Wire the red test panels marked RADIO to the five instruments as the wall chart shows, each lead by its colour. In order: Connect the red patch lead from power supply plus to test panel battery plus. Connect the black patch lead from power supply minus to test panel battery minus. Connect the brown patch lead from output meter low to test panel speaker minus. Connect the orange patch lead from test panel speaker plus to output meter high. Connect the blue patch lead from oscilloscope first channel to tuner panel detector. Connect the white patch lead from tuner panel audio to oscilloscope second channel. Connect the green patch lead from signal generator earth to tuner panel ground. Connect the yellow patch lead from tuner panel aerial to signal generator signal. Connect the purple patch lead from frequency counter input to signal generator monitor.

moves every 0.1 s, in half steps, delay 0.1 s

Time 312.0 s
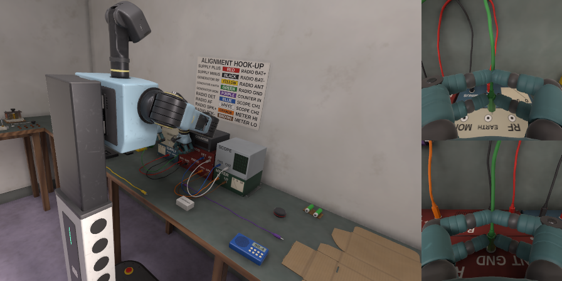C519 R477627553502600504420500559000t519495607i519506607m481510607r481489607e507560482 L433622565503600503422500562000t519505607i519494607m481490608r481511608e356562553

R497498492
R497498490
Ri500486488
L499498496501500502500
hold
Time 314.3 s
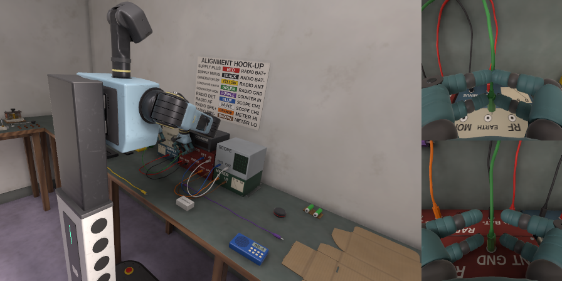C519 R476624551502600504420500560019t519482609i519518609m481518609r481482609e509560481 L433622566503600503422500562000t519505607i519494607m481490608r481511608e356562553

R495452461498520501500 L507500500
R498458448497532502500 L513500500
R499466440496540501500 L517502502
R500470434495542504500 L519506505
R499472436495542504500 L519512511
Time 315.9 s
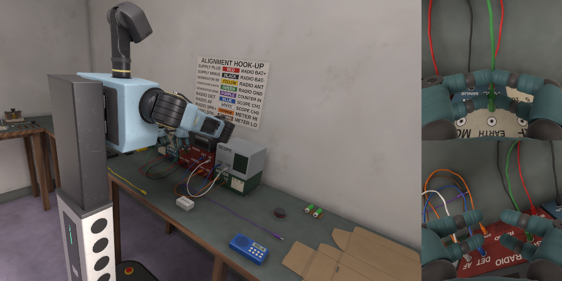C519 R475612531500600500454500589019t519483609i519517609m481518609r481482609e522561471 L439628571502600503422500562000t519505607i519494607m481490608r481511608e363566554

L514492515
L514496515
L513500513
L511504511
L509502508
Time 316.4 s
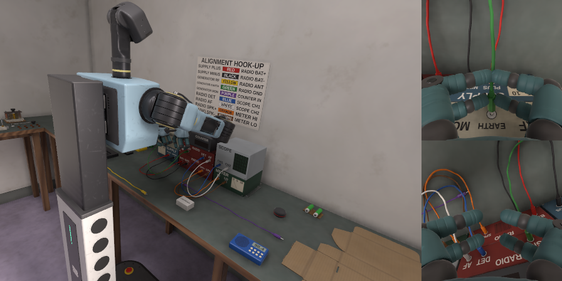C519 R475612531500600500454500589019t519483609i519517609m481518609r481482609e522561471 L442627574502600503422500562000t519505607i519494607m481490608r481511608e366567555

L508500507
hold
hold
L503498500
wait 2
L508498507
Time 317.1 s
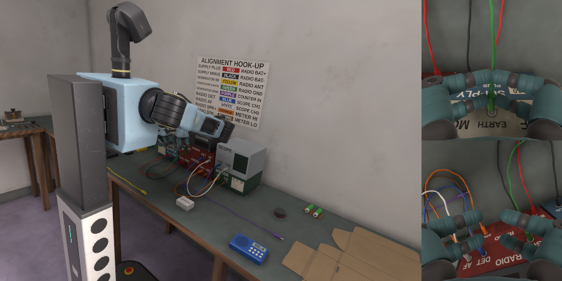C519 R475612531500600500454500589019t519483609i519517609m481518609r481482609e522561471 L443627575503600503422500562000t519505607i519494607m481490608r481511608e367567555

L513498513
L516498518
L516498518
hold
hold
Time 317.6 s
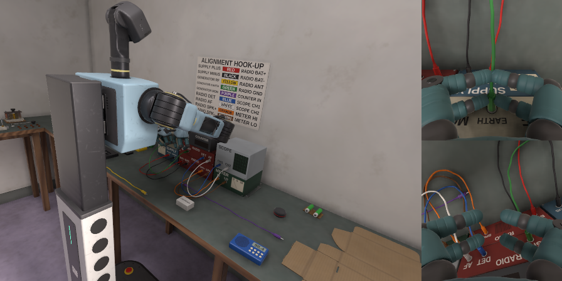C519 R474612531500600500454500589019t519483609i519517609m481518609r481482609e522561471 L444628577502600503422500562000t519505607i519494607m481490608r481511608e370567555

L503498500
L498498494
L498498494
hold
hold
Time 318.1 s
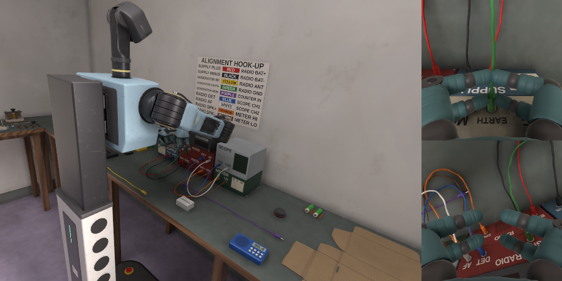C519 R475612531500600500454500589019t519483609i519517609m481518609r481482609e522561471 L444628577503600503422500562000t519505607i519494607m481490608r481511608e369567555

L499496496
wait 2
L499498496t500492493i500512489m500513489r500487489
Lt500500498i500503496m500506495r500494495
Lt500509501i500492501m500497500r500503500
Lt500512502i500488502m500493501r500507501
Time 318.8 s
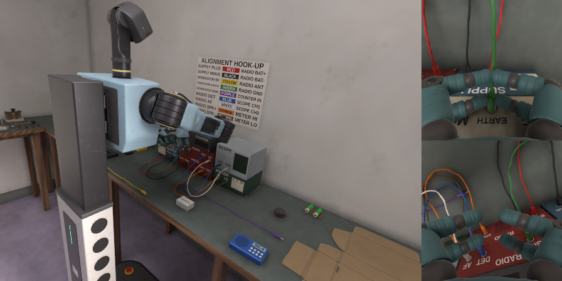C519 R475612531500600500454500589019t519483609i519517609m481518609r481482609e523561471 L444627577503600503422500562000t519508607i519493607m481489608r481512608e369567555

Lt500512502i500487502m500493501r500507501
Lt500507501i500492501m500493501r500506501
Lt500502500i500497500m500497500r500502500
hold
L499490496t500499500i500501500m500501500r500499500
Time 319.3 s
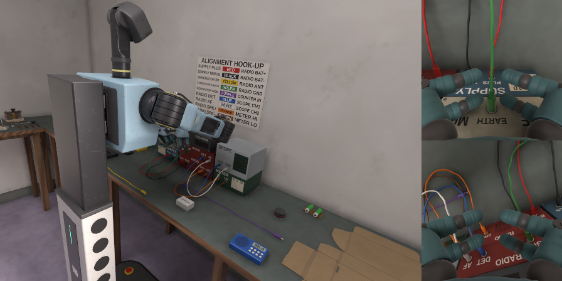C519 R475612531500600500454500589019t519483609i519517609m481518609r481482609e522561471 L444627577502600503422500562021t519518609i519482609m481481609r481518609e369567555

L497474492
R497500492500504500500 L485462487501494502500
R488500484500510500500 L470460480501486502500
R478504474500518500500 L451468475500474500500
R470506465500524500500e499508496 L435480471498466501500
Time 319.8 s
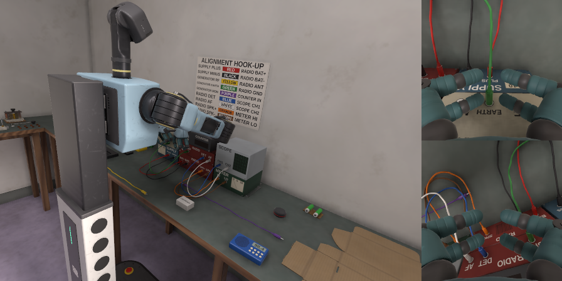C519 R473612529500600500458500591019t519483609i519517609m481518609r481482609e522562470 L440621574502600504418499557019t519518609i519483609m481482609r481517609e364565555

R464508460500530500500 L426492469498458501500
R460508455500532500500 L420498468498454501500
R459508453500532500500 L419500466498452501500
R461508452500532500500 L417500468497452500500
R461508452500534500500 L417500468497454500500
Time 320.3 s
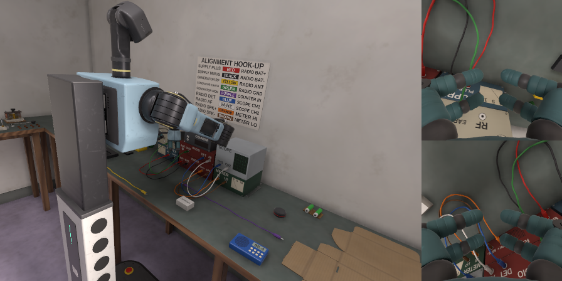C519 R465614521500600500480500598019t519483609i519517609m481518609r481482609e522565469 L423620568501600504404500528019t519518609i519483609m481482609r481517609e348557550

R461508452499534498500 L418500469498454501500
R460508455500534500500 L418500469498452501500
R460510455500534500500 L417502468498452501500
R460514455500534500500 L417506468497452500500
R459518453500532500500 L416508466497454500500
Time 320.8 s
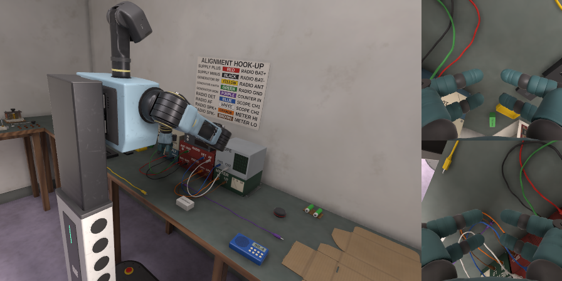C519 R457616512500600500505500600019t519483609i519517609m481518609r481482609e519570468 L406621562500600503400500493019t519518609i519483609m481482609r481517609e335542543

R459520453500532500500 L416510466497454500500
R459524453500532500500 L415514465497454500500
R459526453498534501500 L418516465497452500500
R460528455500534500500e480528493 L416518463497452500500e482432461
R460528455500534500500e480528493 L416518466497452500500
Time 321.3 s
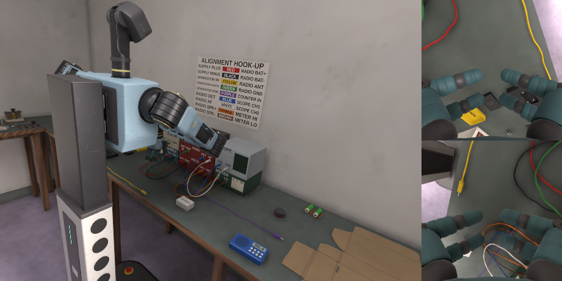C519 R447622501501600500531500595019t519483609i519517609m481518609r481482609e515577466 L387625554500600502410500457019t519518609i519483609m481482609r481517609e330524536

R459530453500534500500 L415518465497454500500
R461530452500534500500 L415520465498454501500
R461530452500532500500 L415520465500454500500
R462544454500532500500 L419528466500454500500
R464566460500530500500 L423540468500458500500
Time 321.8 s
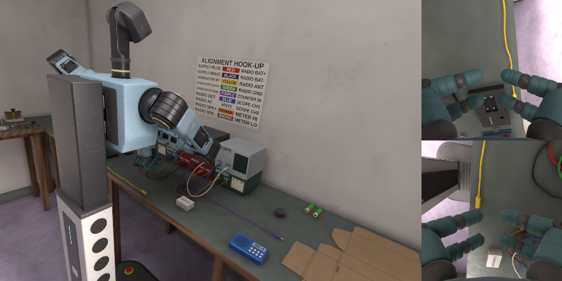C519 R440628493501600500551500586019t519483609i519517609m481518609r481482609e509583463 L371629548500600501427501432019t519518609i519483609m481482609r481517609e328513528

R472582466500524500500 L438550475498466501500
R482588476501516502500 L458552482498478501500
R491578485 L479546489500488500500
R497564492e496510488 L492536493
R499542496 L499522496
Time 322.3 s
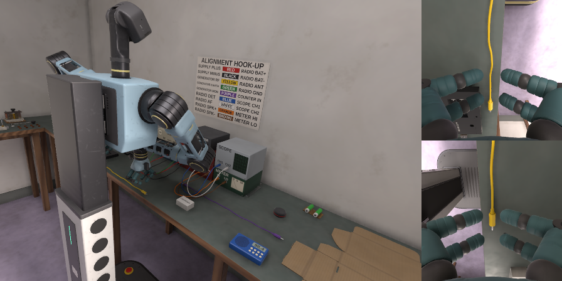C519 R435645489501600500561500579019t519483609i519517609m481518609r481482609e506589458 L362639545500600500439500421019t519518609i519483609m481482609r481517609e328517530

hold
R502508499500500500500
L500500497
R500500497
hold
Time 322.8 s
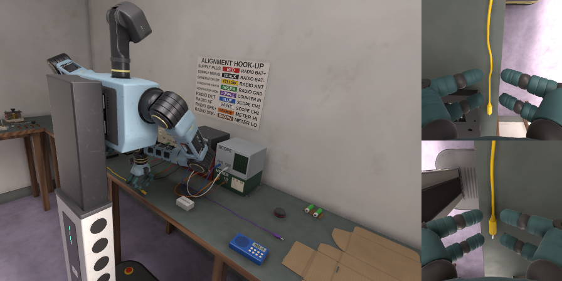C519 R436648489501600500561500579019t519483609i519517609m481518609r481482609e506590458 L362641545500600501439500421019t519518609i519483609m481482609r481517609e328519530

R500500497
R500510500501502502500
R500524503
R498536504
R498540501
R499536498
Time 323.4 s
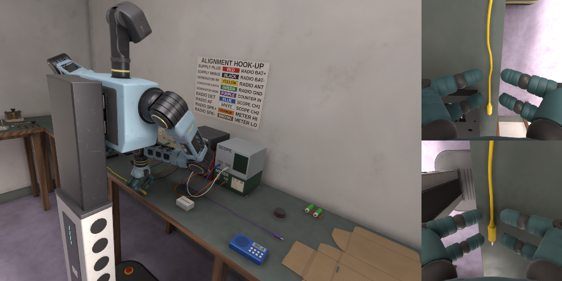C519 R435653489500600500561500579019t519483609i519517609m481518609r481482609e504591457 L362641545500600501439500421019t519518609i519483609m481482609r481517609e328519530

R500528497
R500518497
hold
Rm500500501
Rt500499501
Ri500501502m500500502r500499502
Rt500499502
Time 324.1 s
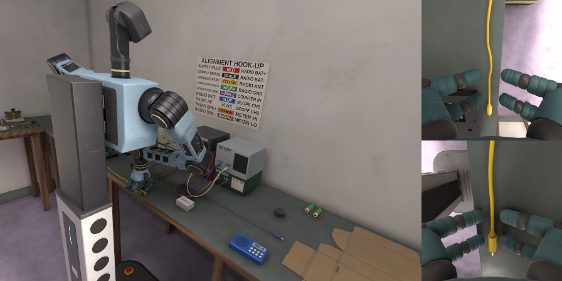C519 R435656489500600500561500579018t519483608i519517608m481517608r481483608e504591457 L362641545500600501439500421019t519518609i519483609m481482609r481517609e328519530

Rt500504501i500496501m500496501r500504501
hold
Rt500504501m500496501
Rt500504501i500496501m500496501r500504501
Rt500504501i500496501r500504501
Rt500504501m500502501r500499501
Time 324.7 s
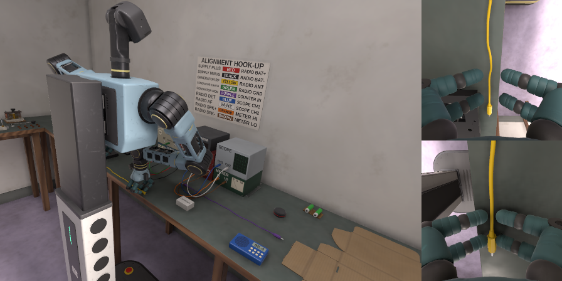C519 R435656489500600500561500579004t519490608i519511608m481512608r481488608e504591457 L362641545500600501439500421019t519518609i519483609m481482609r481517609e328519530

Rt500504501i500496501
Rt500504501i500496501
Rm500502502
Rt500504502i500496502
Rt500501500i500498499m500498500r500502500
Rt500504497i500492495m500492496r500508496
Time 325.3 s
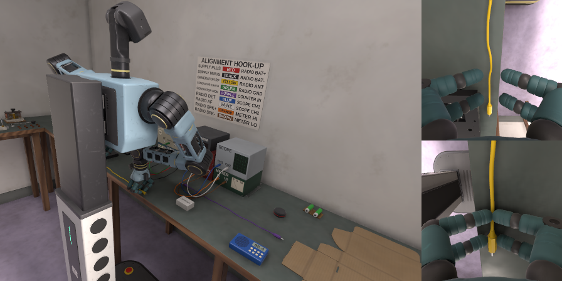C519 R435656489499600501561500579000t519494609i519508609m481514608r481487608e504591457 L362641545500600501439500421019t519518609i519483609m481482609r481517609e328519530

R504510499t500508493i500487490m500486491r500514491
Ri500487490m500487491r500513491
R503500498
R503486498
R503470498
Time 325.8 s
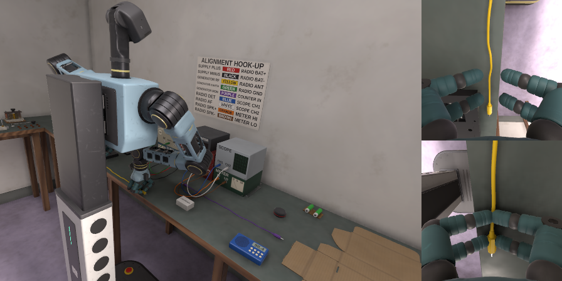C519 R435656489500600500561500579000t519495607i519507607m481511607r481489607e504591457 L362641545500600501439500421019t519518609i519483609m481482609r481517609e328519530

R502452499
R500448497
R500452497e505488514
R500466497
hold
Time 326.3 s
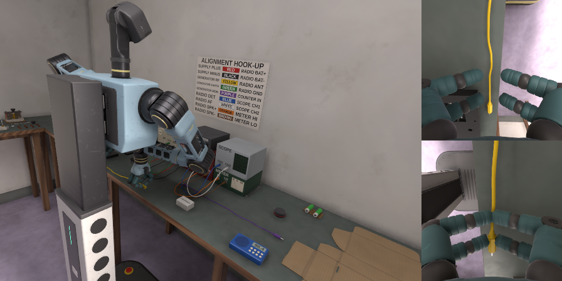C519 R435646489500600500561500579000t519495607i519507607m481511607r481489607e506589458 L362641545500600501439500421019t519518609i519483609m481482609r481517609e328519530

hold
hold
hold
R516494498500498500500 L500506497
R535490496500496500500 L502512499500498500500
R560488487500494500500 L502518499
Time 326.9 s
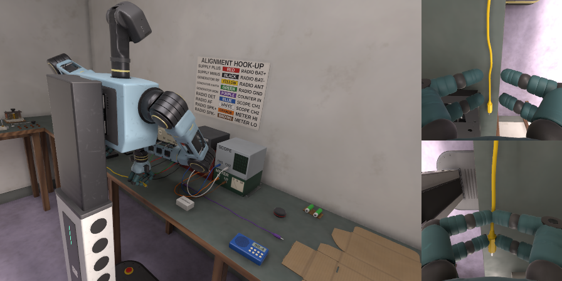C519 R437645489500600500561500579000t519495607i519507607m481511607r481489607e508589458 L362642545500600500439500421019t519518609i519483609m481482609r481517609e328520531

R576490472500494500500 L503518500
R583494457 L504516499500498500500
R576496452e568474450 L503516498
R554498461499498498500e548480463 L502520499500498500500
R530498477 L503524500
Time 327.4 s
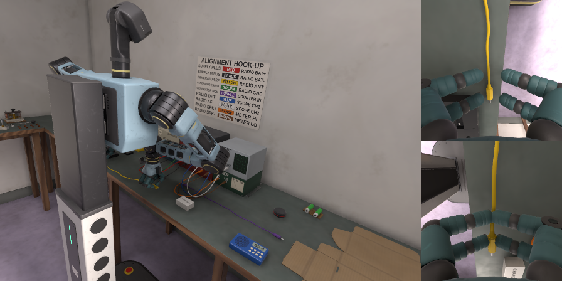C519 R453643482500600501558500581000t519495607i519507607m481511607r481489607e522584448 L362646545500600500440500420019t519518609i519483609m481482609r481517609e328523533

R513500490 L503518500
hold
L500502497
hold
hold
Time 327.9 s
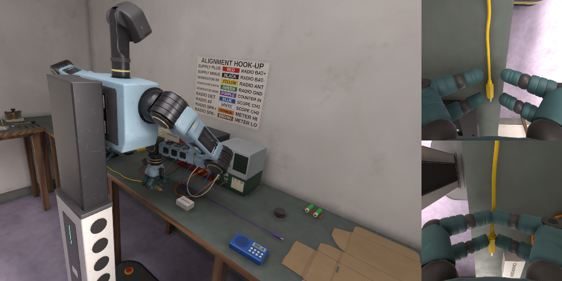C519 R454643481500600500558500581000t519495607i519507607m481511607r481489607e523583447 L363648546500600500441500419019t519518609i519483609m481482609r481517609e328526534

hold
hold
L498510504500494500500
L496522508500492500500
L496534508500492500500
L496540505500494500500
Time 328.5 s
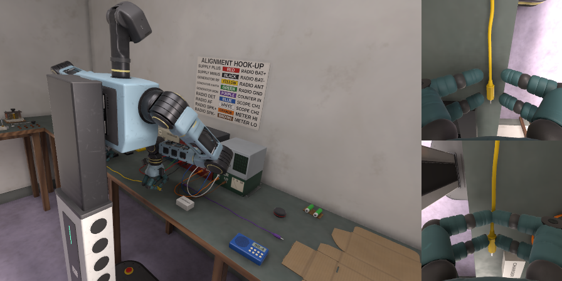C519 R454643481500600500558500581000t519495607i519507607m481511607r481489607e523583447 L362652547500600500444500417019t519518609i519483609m481482609r481517609e329529535

L498538501
L500530500
hold
L500510497
hold
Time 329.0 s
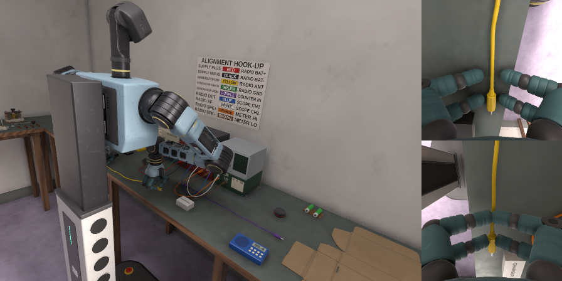C519 R454643481500600500558500581000t519495607i519507607m481511607r481489607e523583447 L362656547500600500445500417018t519517608i519483608m481483608r481517608e329533536

Lr500501501
Li500499502m500499502r500501502
Lt500501502
Lt500496501i500504501m500504501r500496501
hold
Lt500496501r500496501
Lt500496501i500504501m500504501r500496501
